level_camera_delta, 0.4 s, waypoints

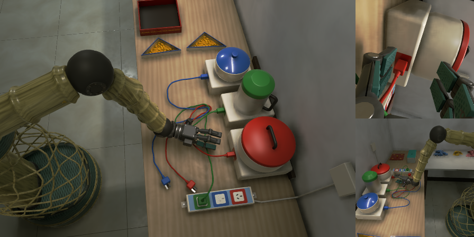R 164 1011 382, 97 10 -22, 10 -99 -2, 66. Camera 1092, 1 90 43, 100 -1 0

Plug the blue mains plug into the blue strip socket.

R496463526521520502514
